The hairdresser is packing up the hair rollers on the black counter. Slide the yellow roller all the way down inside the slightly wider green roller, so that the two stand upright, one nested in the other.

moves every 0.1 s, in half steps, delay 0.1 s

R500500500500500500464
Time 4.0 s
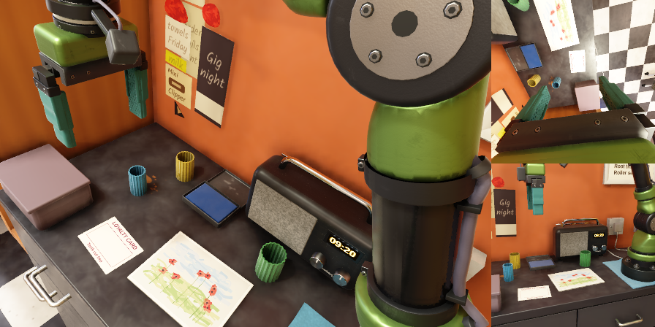C540 R462568339500600500437500422094e523509290

R504504507
R511510522499496498500
R518520541497494497500
R523526556496492495500
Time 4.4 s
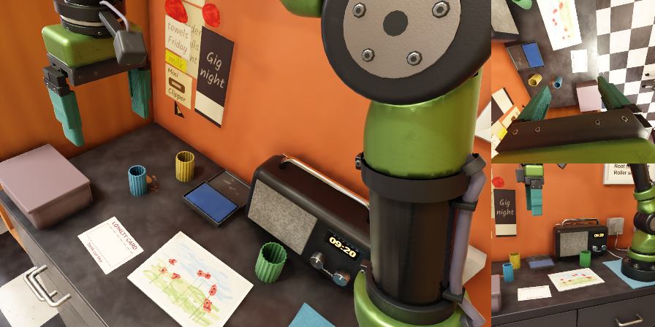C540 R464569342501600500439500421083e523509291

R529532569496492493500
R533538578496490493500
R534542582498488492500
R534544580498488492500
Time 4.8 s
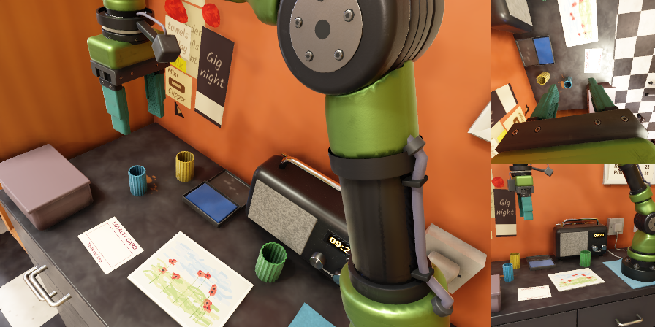C540 R470577357506600496444500417058e519513300

R535548577496490493500
R535552575495490491500
R532558572495488491500
R528564567496488493500
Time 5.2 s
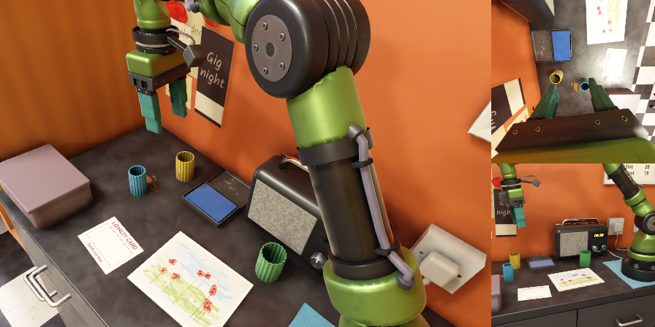C540 R477587373513599493452500413058e515522312

R526572559498490492500
R521580550498490492500
R515578537498490494500
R511570524498492494500
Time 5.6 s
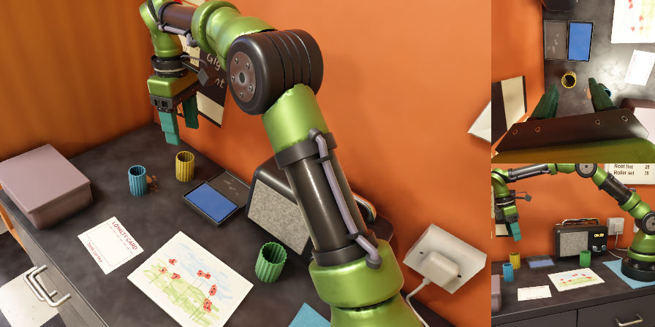C540 R483604385519598492459500409058e512533323

R505552511499494496500
R501534504499494498500
R500518500
R500508500
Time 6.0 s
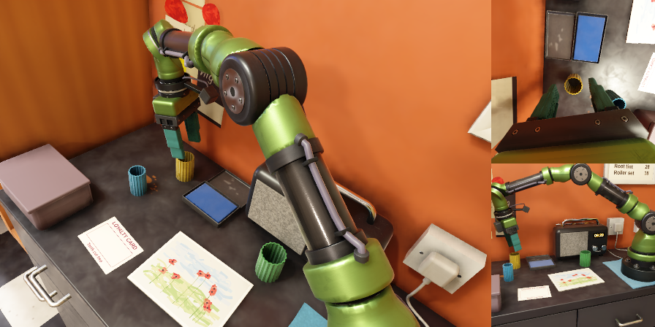C540 R484614388522597492463500407058e510539327

R500502500
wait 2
R500518500
R502534501
R502536501
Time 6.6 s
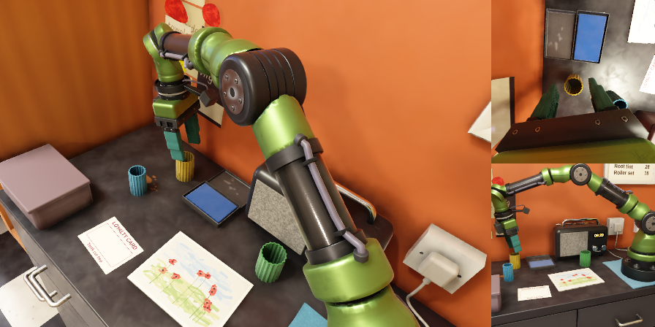C540 R484615388522597492463500407058e510540328

R501524502
R500512500
hold
hold
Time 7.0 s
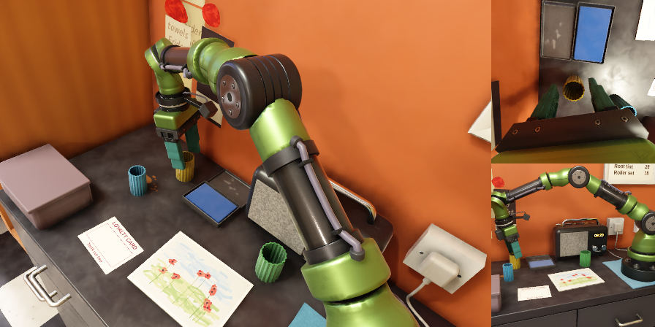C540 R484621388522597492463500407058e510542329

R500500500499500498474
hold
hold
R500500500
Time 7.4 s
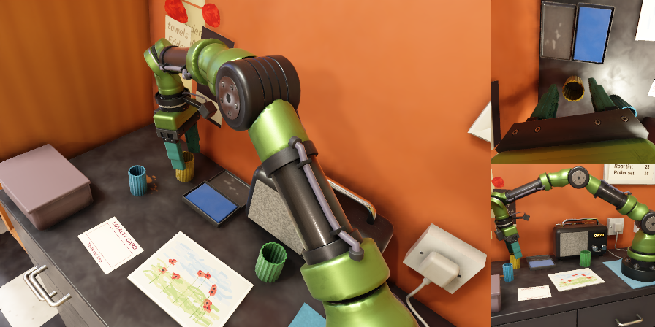C540 R484621388522597491463500407052e509542329

hold
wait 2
R500500500500500500490
hold
hold
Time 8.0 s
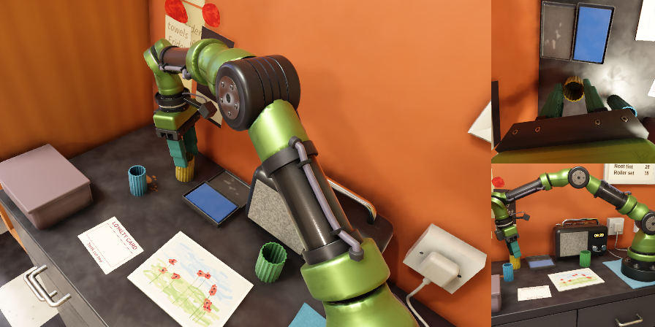C540 R484621388522597491463500407039e509542329

hold
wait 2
R500482500
R500462500
R501442498
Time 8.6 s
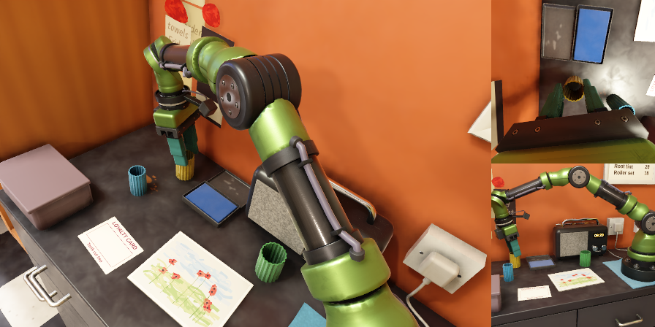C540 R484619388522597492463500407039e509542329

R503428491499498498500
R512418476498492494500
R519418459497486490500
R529438437499484488500
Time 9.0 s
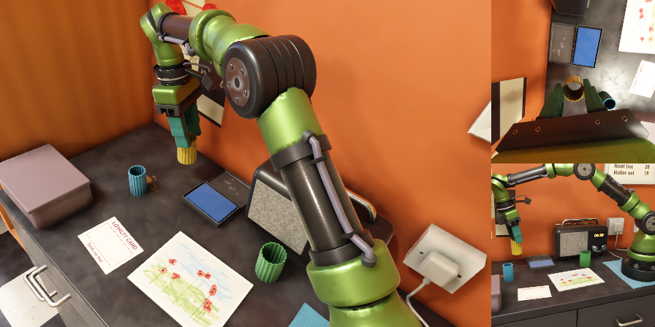C540 R486603384525596492467501406039e511535324

R536460418498480486500
R542482408497478482500
R544494408497476482500
R546502409499476482500
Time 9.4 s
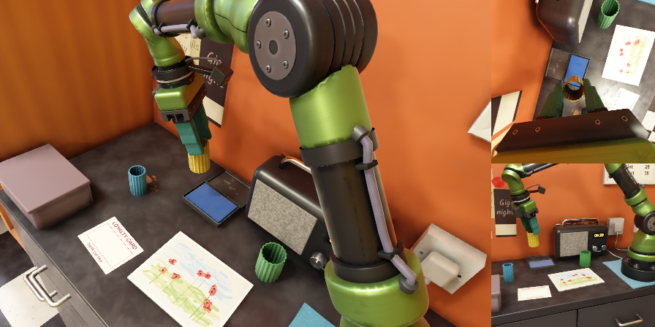C540 R494595367536593496482503402039e515520310

R551506410498474480500
R553508411496474480500
R556510413497476482500
R559512416497478484500
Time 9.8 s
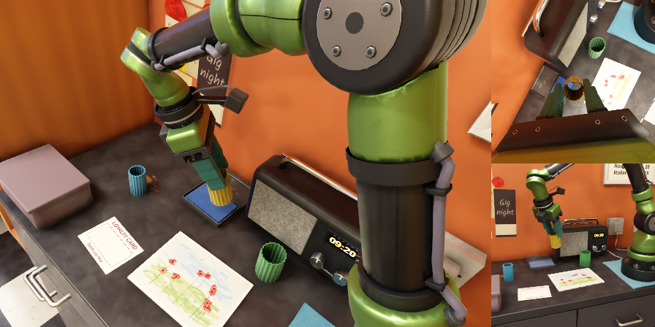C540 R504596348548587503501503400039e522511296

R558512420497480484500
R552512430499486488500
R544510443500490492500
R530508462498494494500
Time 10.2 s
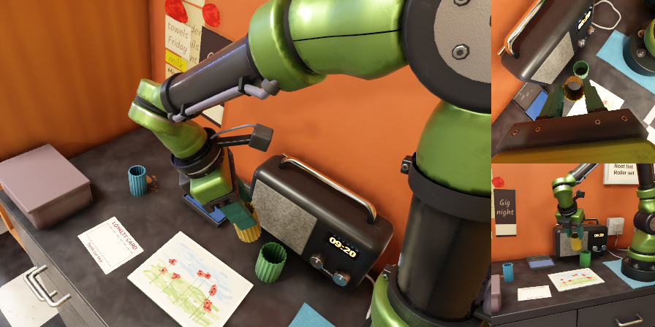C540 R516599332556583509514501401039e530506286

R518504476499496496500
R509502489
R503500495
hold
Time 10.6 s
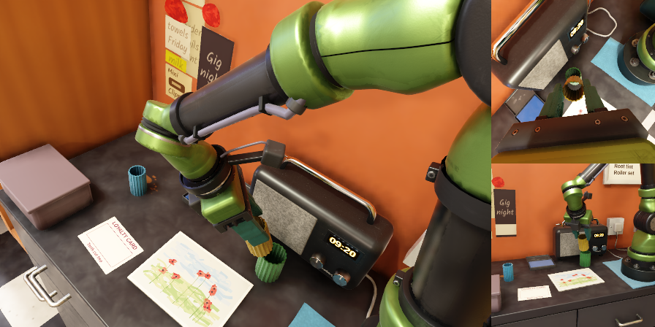C540 R520600327557581511517501402039e533504282

hold
hold
R519512507496490499500
R534522511491480498500
R539522512491480498500
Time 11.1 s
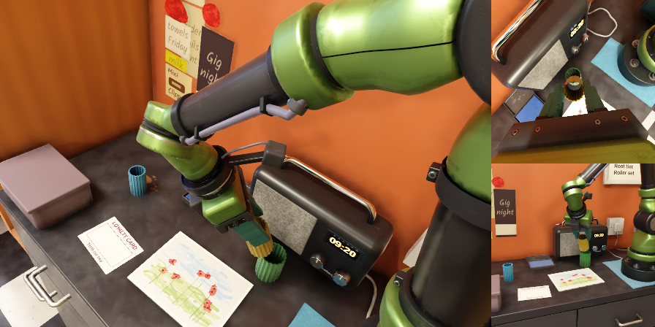C540 R521601328557581511520499402039e534504282

R530518510494482500500
R516514506
R504512501
R496508499
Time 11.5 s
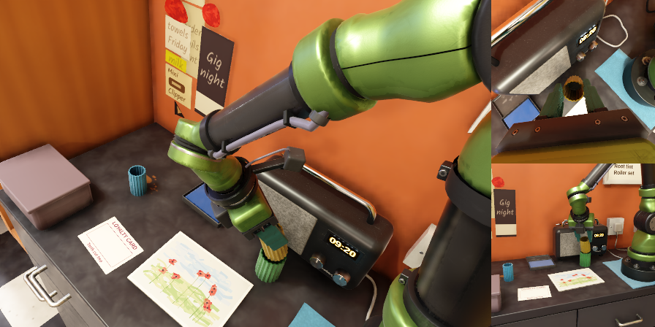C540 R527605330556582514532494405039e535504282

R491504498
R493502498
R498502499499500504500
R502502501498500515500
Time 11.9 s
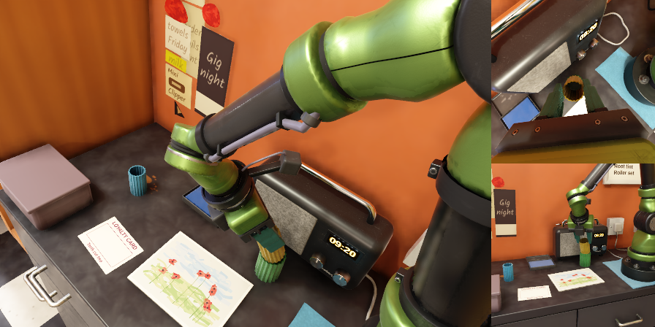C540 R526606329556582514532494405039e534504283

R507502502497500524500
R511502501495500526500
R511504503496500528500
R511504503496500528500
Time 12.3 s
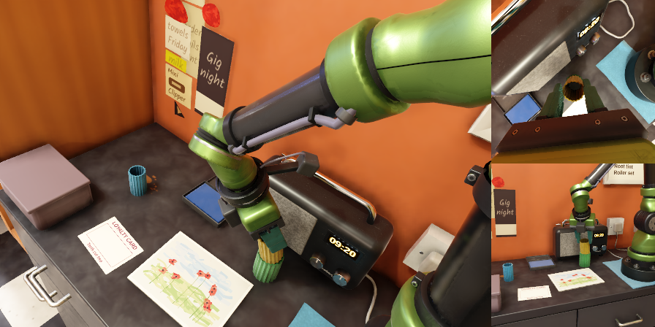C540 R527606330543589512532497405039e540503278

R509504502495500526500
R508508500495500520500
R506514500496500514500
R504522501498500507500
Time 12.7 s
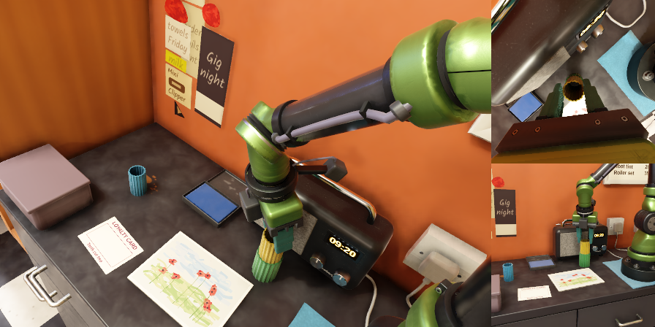C540 R530608330526596509533500405039e546503274

R502528501
R500534500
R499536498
R499530498
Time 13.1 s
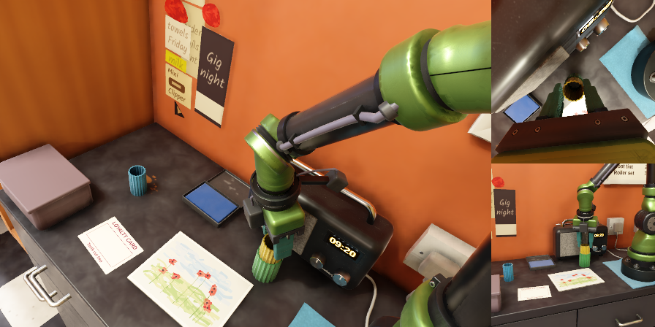C540 R530614330523597508533500405039e543503277

R500522500
R500512500
hold
hold
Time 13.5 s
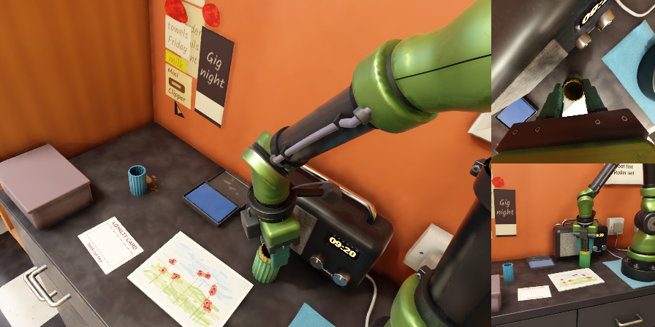C540 R530619330523597508533500405039e540504281

R500500500500500500510
R500500500500500500508
hold
hold
R500496500
